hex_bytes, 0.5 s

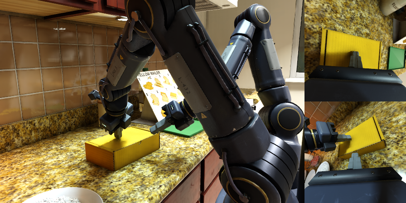R 2 234 738, -79 56 24, 55 50 67, 0. L -123 260 776, -8 82 57, 58 -43 70, 0. Base. Camera 341, 0 19 98, 100 2 0

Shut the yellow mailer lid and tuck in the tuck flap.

800800800800800800FFF89786075B800800800FFF800800800
